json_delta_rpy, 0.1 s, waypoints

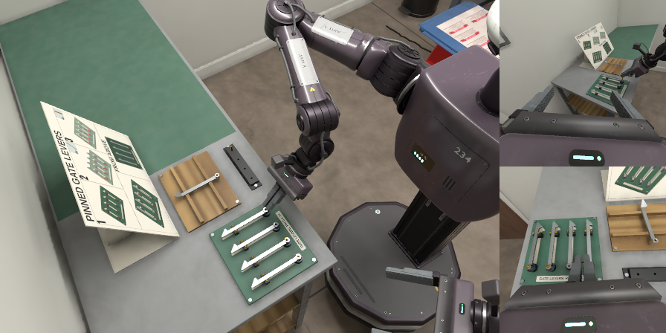R 456 -179 86, 67 5 -74, 8 -100 0, 4. L 434 175 308, 62 -69 -36, -78 -56 -27, 110. Base. Camera 661 210 951, -21 -50 -84, -87 48 -7

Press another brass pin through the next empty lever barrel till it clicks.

{"right": {"position": {"x": 1.4, "y": 36.6, "z": -5.2}, "rotation": {"roll": 0.0, "pitch": 0.1, "yaw": 3.2}, "grip": 0.00}, "left": {"position": {"x": -0.2, "y": 0.8, "z": 0.0}, "rotation": {"roll": 0.0, "pitch": -0.1, "yaw": 0.0}}, "base": {"forward": 0.1, "left": -0.2, "turn_left": 0.0}}
